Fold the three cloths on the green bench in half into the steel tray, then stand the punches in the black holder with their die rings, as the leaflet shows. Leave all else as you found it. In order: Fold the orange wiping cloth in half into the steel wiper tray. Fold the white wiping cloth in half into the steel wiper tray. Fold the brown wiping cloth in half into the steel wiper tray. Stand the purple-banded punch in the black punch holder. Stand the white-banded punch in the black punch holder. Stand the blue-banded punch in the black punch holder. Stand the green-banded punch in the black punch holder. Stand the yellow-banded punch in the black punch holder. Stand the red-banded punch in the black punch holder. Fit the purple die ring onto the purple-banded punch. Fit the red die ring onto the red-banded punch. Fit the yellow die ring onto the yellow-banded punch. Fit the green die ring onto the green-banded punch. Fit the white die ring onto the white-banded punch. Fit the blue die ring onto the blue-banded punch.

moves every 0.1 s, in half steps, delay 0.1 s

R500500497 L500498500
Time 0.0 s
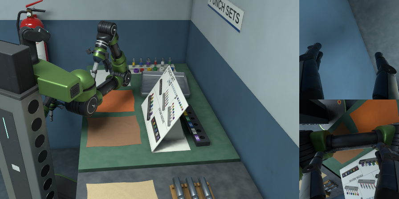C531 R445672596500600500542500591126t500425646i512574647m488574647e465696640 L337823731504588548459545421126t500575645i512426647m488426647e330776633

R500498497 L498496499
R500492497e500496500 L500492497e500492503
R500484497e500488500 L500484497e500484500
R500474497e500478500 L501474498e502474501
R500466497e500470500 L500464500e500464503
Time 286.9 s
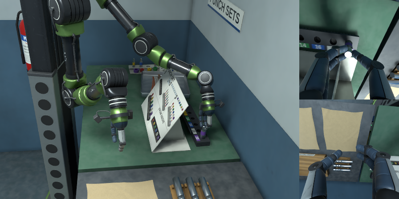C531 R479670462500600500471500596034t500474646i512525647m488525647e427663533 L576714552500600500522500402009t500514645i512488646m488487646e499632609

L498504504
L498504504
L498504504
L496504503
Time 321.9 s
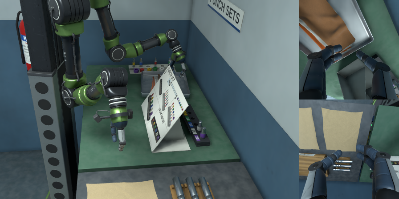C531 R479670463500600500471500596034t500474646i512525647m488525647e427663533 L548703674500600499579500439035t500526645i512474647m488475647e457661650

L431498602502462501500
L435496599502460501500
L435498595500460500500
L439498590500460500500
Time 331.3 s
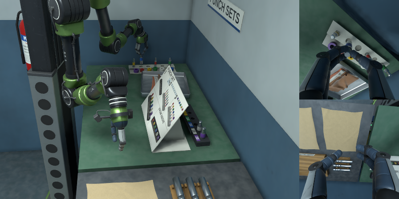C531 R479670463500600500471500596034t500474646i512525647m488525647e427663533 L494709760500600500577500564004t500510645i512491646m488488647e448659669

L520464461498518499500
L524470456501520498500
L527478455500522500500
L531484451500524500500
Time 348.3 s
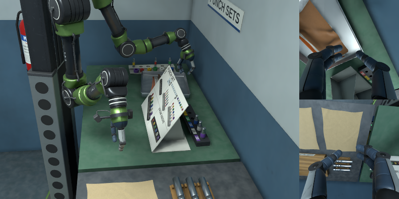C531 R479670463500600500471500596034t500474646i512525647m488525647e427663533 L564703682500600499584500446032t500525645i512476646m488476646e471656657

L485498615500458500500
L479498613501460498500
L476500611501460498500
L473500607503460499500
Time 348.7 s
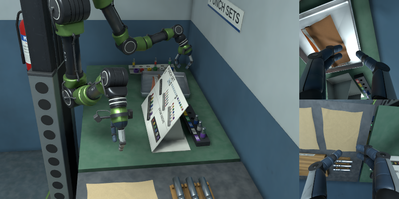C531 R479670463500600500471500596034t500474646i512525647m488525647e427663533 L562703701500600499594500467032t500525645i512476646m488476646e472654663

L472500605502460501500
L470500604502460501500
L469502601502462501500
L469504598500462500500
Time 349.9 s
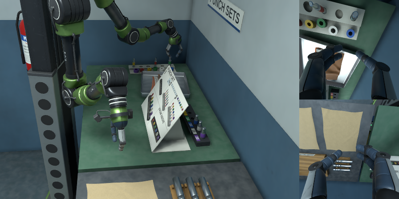C531 R479670463500600500471500596034t500474646i512525647m488525647e427663533 L550705749500600499596500528032t500525645i512476646m488476646e474646681

L489512580500474500500
L491516572502476501500
L491520563503478499500
L493526550503482499500
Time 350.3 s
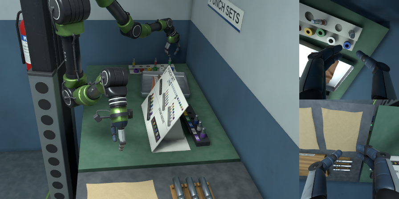C531 R479670463500600500471500596034t500474646i512525647m488525647e427663533 L549707762500600499591501542032t500525645i512476646m488476646e477640689

L493528537501486498500
L494520521
hold
hold
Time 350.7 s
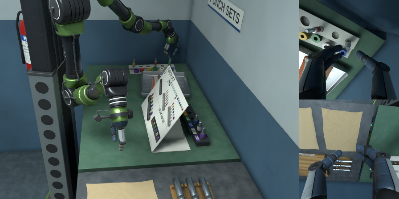C531 R479670463500600500471500596034t500474646i512525647m488525647e427663533 L548712769500600499587500550032t500525645i512476646m488476646e480634695

L498498499
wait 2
L499502497
L499508497
L497512496
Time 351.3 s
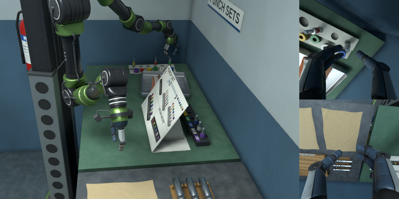C531 R479670463500600500471500596034t500474646i512525647m488525647e427663533 L548713769500600500587500550032t500525645i512476646m488476646e480633696

L497514496502500501500
L497516496
L497516496
L497516496
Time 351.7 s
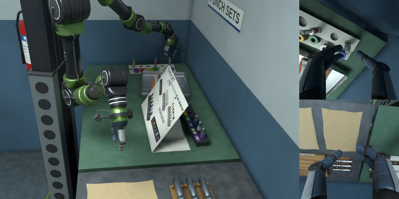C531 R479670463500600500471500596034t500474646i512525647m488525647e427663533 L548715769500600500587500550032t500525645i512476646m488476646e481632696

L496512498500500500500
L496508498
hold
hold
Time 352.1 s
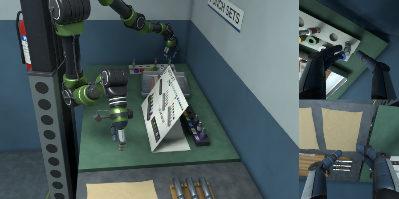C531 R479670463500600500471500596034t500474646i512525647m488525647e427663533 L548718769500600500587500550032t500525645i512476646m488476646e482631697

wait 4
L498496495
hold
hold
hold
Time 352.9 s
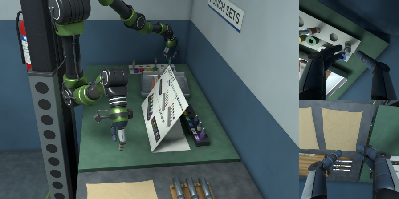C531 R479670463500600500471500596034t500474646i512525647m488525647e427663533 L548718769500600500587500550032t500525645i512476646m488476646e482631697

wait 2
Lt500496500i500504500m500504500
hold
Lt500496500i500504500m500504500
Lt500496500i500504500m500504500
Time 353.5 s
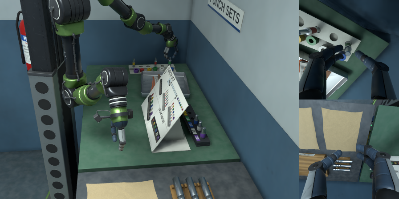C531 R479670463500600500471500596034t500474646i512525647m488525647e427663533 L548718769500600500587500550027t500523645i512478646m488478646e482631697

Lt500496500i500504500m500504500
Lt500496500i500504500m500504500
Lt500496500i500504500m500504500
Lt500496500i500504500m500504500
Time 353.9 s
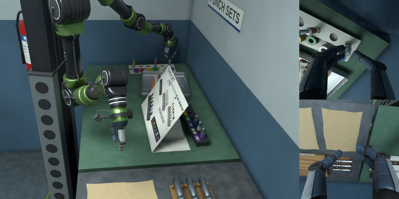C531 R479670463500600500471500596034t500474646i512525647m488525647e427663533 L548718769500600500587500550018t500518645i512482646m488483646e482631697

Lt500496500i500504500m500504500
Lt500496500i500504500m500504500
Lt500496500i500504500m500504500
Lt500496500i500504500m500504500
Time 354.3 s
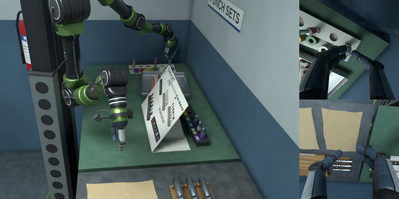C531 R479670463500600500471500596034t500474646i512525647m488525647e427663533 L548718769500600500587500550009t500513645i512487646m488487646e482631697

Lt500501500i500499500m500504500
Lt500501500i500499500m500505500
Lt500497499i500503499m500501499
Lt500492497i500506498m500503498
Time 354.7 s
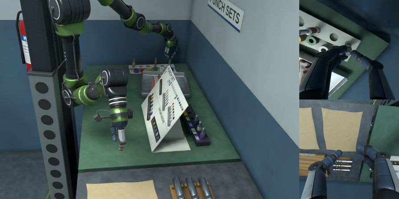C531 R479670463500600500471500596034t500474646i512525647m488525647e427663533 L548718769500600500587500550006t500513645i512487647m488491647e482631697

Lm500501498
Lt500493497m500503498
Li500506498m500504498
hold
hold
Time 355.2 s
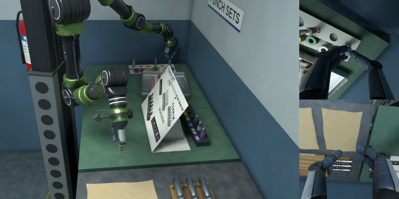C531 R479670463500600500471500596034t500474646i512525647m488525647e427663533 L548718769500600500587500550003t500510645i512489646m488491646e482631697

Lt500493498i500507498
Lm500504499
Lt500493497i500507497
Lt500493497i500508497m500505499
Lt500492497
Lm500505498
Li500509497m500505498
hold
L496492498t500492496
L496488498i500509496m500505498
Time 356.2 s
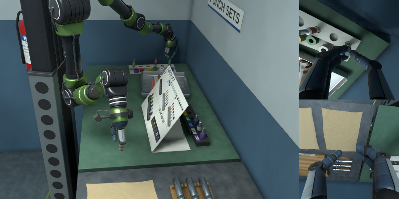C531 R479670463500600500471500596034t500474646i512525647m488525647e427663533 L548718769500600500587500550002t500509645i512489647m488492646e482631697

L496484498t500491496
L498478499i500510496
L499476497
L499474497
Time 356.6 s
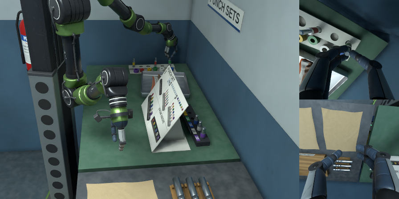C531 R479670463500600500471500596034t500474646i512525647m488525647e427663533 L548716769500600500587500550001t500509645i512489647m488492646e481633696

L497474496
L497474496
L497474496
L497474496
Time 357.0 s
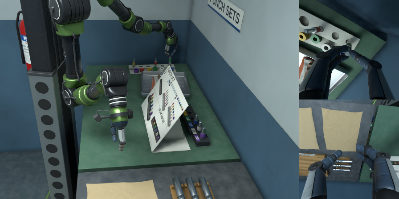C531 R479670463500600500471500596034t500474646i512525647m488525647e427663533 L548713769500600500587500550001t500509645i512489647m488492646e480634695

L498478495
L498482495
L499486497
hold
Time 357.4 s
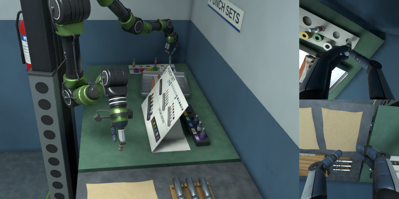C531 R479670463500600500471500596034t500474646i512525647m488525647e427663533 L548710768500600500587500550001t500509645i512489647m488492646e479636693

hold
hold
hold
L498482486500506500500
L502470474500510500500
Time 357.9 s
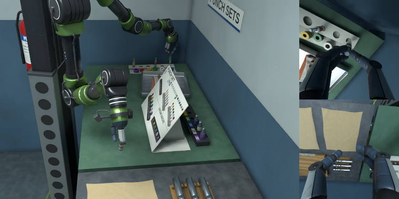C531 R479670463500600500471500596034t500474646i512525647m488525647e427663533 L548709768500600500587500550001t500509645i512489647m488492646e479636693

L504464462500516500500
L505464453500518500500
L505470446500520500500
L505476440500520500500
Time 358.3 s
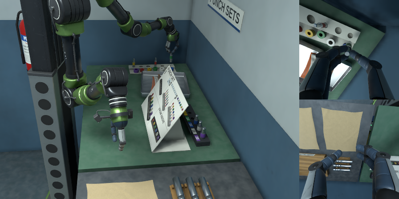C531 R479670463500600500471500596034t500474646i512525647m488525647e427663533 L549704762500600500590500543001t500509645i512489647m488492646e477640690

L507480432500520500500i500511495
L508484426498520499500
L509486420498522499500
L512486414498524499500
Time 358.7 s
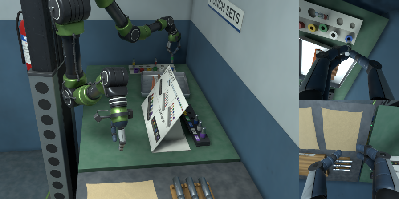C531 R479670463500600500471500596034t500474646i512525647m488525647e427663533 L550701752500600500595500532001t500509645i512489646m488492646e475645683

L511488411500524500500
L511490411500526500500
L511492411500528500500
L512492414500532500500
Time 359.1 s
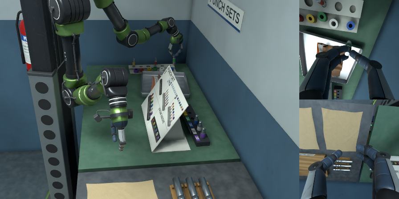C531 R479670463500600500471500596034t500474646i512525647m488525647e427663533 L552700738500600500598500519001t500509645i512489646m488492646e472650676

L510494418500534500500
L510494418498536499500
L509494420498536499500
L511494420498538499500
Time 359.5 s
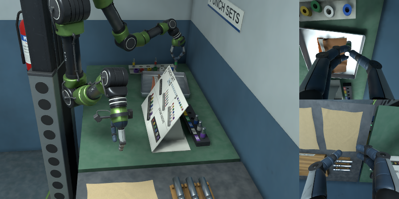C531 R479670463500600500471500596034t500474646i512525647m488525647e427663533 L555699724500600501600500499001t500509645i512489646m488492646e471653670

L510494422500538500500
L511494420500540500500
L509494420499540502500
L510496418497540501500
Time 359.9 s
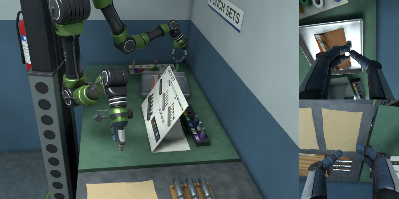C531 R479670463500600500471500596034t500474646i512525647m488525647e427663533 L557699712500600501598500478001t500509645i512489646m488492646e470654666

L510494418498540499500
L510496413498540499500
L510496409500540500500
L510498404500540500500
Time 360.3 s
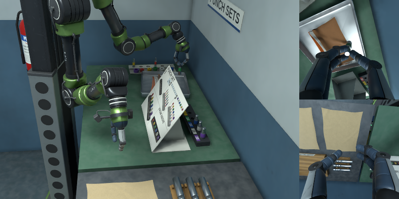C531 R479670463500600500471500596034t500474646i512525647m488525647e427663533 L559699698500600500590500457001t500509645i512489646m488492646e469655662

L512498401500538500500
L514498397498536499500
L514498393498536499500
L514500391498534499500
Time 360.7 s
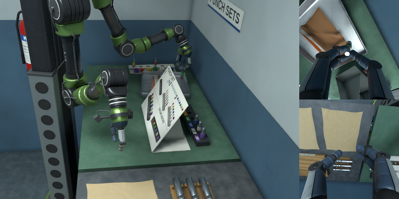C531 R479670463500600500471500596034t500474646i512525647m488525647e427663533 L561699682500600500579500438001t500509645i512489646m488492646e469656657

L514502388499534502500
L514502386500534500500
L514502386500534500500
L512502387498534499500
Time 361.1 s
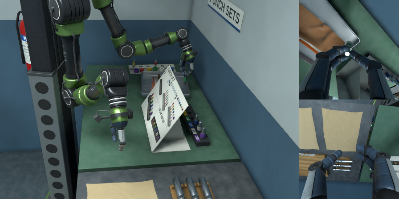C531 R479670463500600500471500596034t500474646i512525647m488525647e427663533 L564699664500600501565500424001t500509645i512489646m488492646e470657653

L511504389498532499500
L510504391498532499500
L508504394500528500500t500492497i500512495
L505504397500524500500
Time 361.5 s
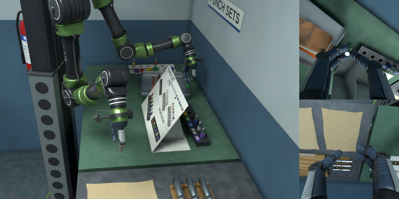C531 R479670463500600500471500596034t500474646i512525647m488525647e427663533 L566700646500600500551500414001t500509645i512489646m488492646e472657648

L501506400500520500500
L500506402498518499500
L499508403498516499500
L499508408498514499500
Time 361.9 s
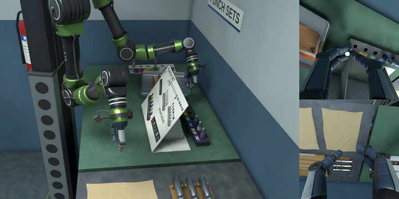C531 R479670463500600500471500596034t500474646i512525647m488525647e427663533 L567702630500600501540500408001t500509645i512489646m488493646e473656643

L500510411500514500500
L500510415500514500500
L501510418500514500500
L501512422498516499500
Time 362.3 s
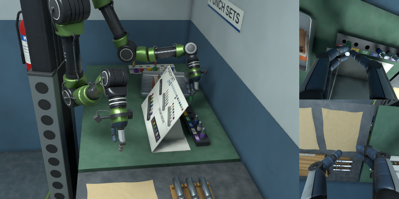C531 R479670463500600500471500596034t500474646i512525647m488525647e427663533 L567704615500600501533501405001t500509645i512489646m488493646e475655639

L501512427498518499500
L503514432498522499500
L503514437498522499500
L503514441500524500500
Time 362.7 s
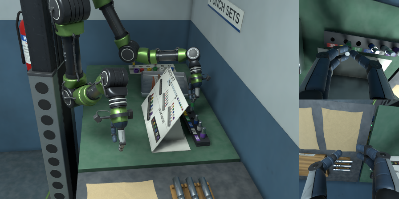C531 R479670463500600500471500596034t500474646i512525647m488525647e427663533 L568706603500600500522500403001t500509645i512489646m488493646e478654635

L505514445500522500500
L505512451500520500500m500503499
L501508467
hold
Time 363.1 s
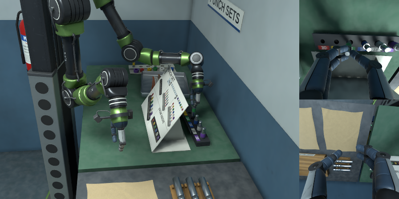C531 R479670463500600500471500596034t500474646i512525647m488525647e427663533 L569709594500600500511500401001t500509645i512489646m488492646e482651631

L498500495
hold
hold
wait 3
L498498504
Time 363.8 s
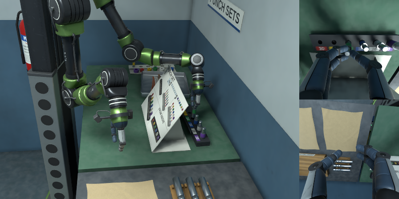C531 R479670463500600500471500596034t500474646i512525647m488525647e427663533 L569709593500600500509500400001t500509645i512489646m488492646e483651631

hold
hold
L498498504
hold
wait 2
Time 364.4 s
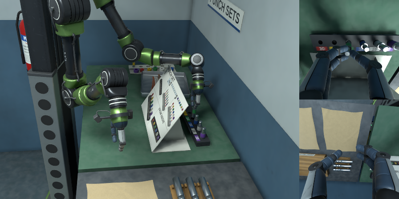C531 R479670463500600500471500596034t500474646i512525647m488525647e427663533 L569710593500600500509500400001t500509645i512489646m488492646e483651631

L497500501
L496502500
L496504500503500499500
L496504500
L496504500504500500500
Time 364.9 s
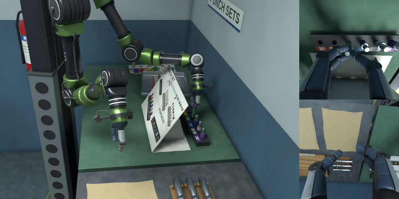C531 R479670463500600500471500596034t500474646i512525647m488525647e427663533 L569710593500600501509501400001t500509645i512489646m488492646e483651631

L496506500
L496506500504500500500
L496504500
hold
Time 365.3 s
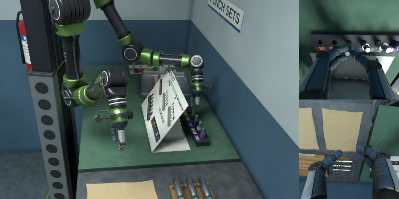C531 R479670463500600500471500596034t500474646i512525647m488525647e427663533 L568712593500600503509503400001t500509645i512489646m488492646e483651630

hold
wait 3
L499500502
L499502502
L499504502
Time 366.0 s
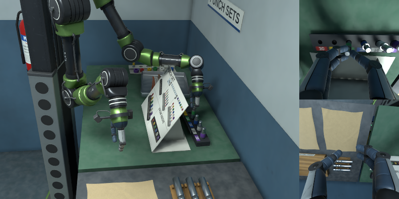C531 R479670463500600500471500596034t500474646i512525647m488525647e427663533 L568712593500600504509504400001t500509645i512489646m488492646e483651630

L497506501
L497506501
L497506501
L497506501
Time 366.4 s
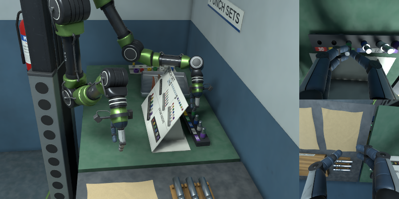C531 R479670463500600500471500596034t500474646i512525647m488525647e427663533 L568713593500600504509503400001t500509645i512489646m488492646e483651630

L497506501
L499506502
L499506502
L499506502
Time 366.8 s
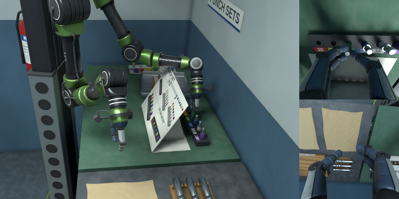C531 R479670463500600500471500596034t500474646i512525647m488525647e427663533 L568715593500600504509504400001t500509645i512489646m488492646e483651630

L497506501
L497506501
L497506501
L497506501
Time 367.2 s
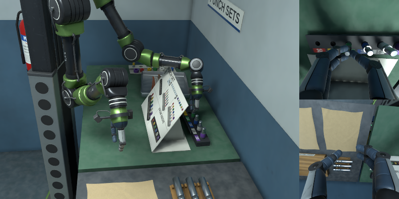C531 R479670463500600500471500596034t500474646i512525647m488525647e427663533 L568716593500600504509503400001t500509645i512489646m488492646e483651630

L497506501
L499506502
L499506502
L499506502
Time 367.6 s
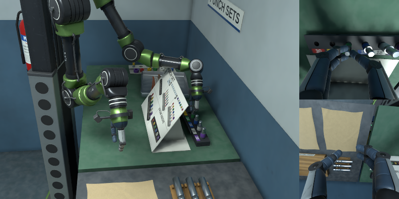C531 R479670463500600500471500596034t500474646i512525647m488525647e427663533 L568717593500600504509503400001t500509645i512489646m488492646e483651630

L496510503
L497498501
hold
hold
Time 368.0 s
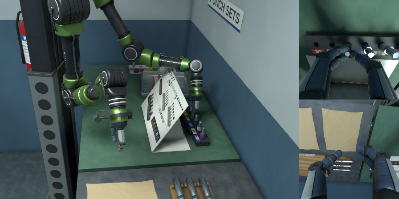C531 R478670462500600500471500596034t500474646i512525647m488525647e427663533 L568718593500600503509503400001t500509645i512489646m488492646e483650630

hold
hold
L496498503
Lt500495498i500508496m500502499
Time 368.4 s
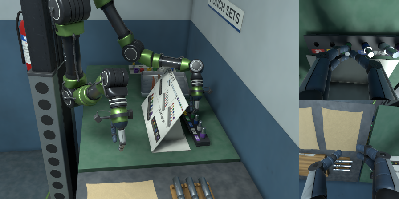C531 R479670463500600500471500596034t500474646i512525647m488525647e427663533 L568717593500600504509504400001t500509645i512489646m488492646e483650630

Lt500499500i500502500m500501500
Lt500501500i500499500m500499500
Lt500502500i500498500m500497500
Lt500503500i500497500m500496500
Lt500506500i500495500m500493500
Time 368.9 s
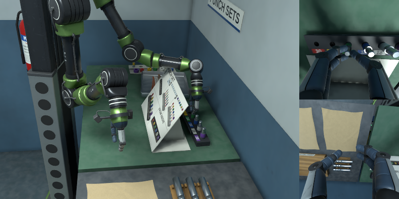C531 R479670463500600500471500596034t500474646i512525647m488525647e427663533 L568717593500600504509503400004t500511645i512488647m488491646e483651630

Lt500512500i500487499m500485500
Li500490500
Lt500507500i500494500m500492500
hold
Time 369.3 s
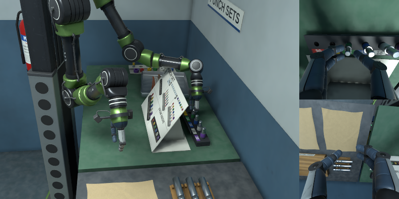C531 R479670463500600500471500596034t500474646i512525647m488525647e427663533 L568717593500600504509504400026t500521645i512478646m488479646e483651630

Lm500500501
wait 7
L497492501
L497486501
L497478501
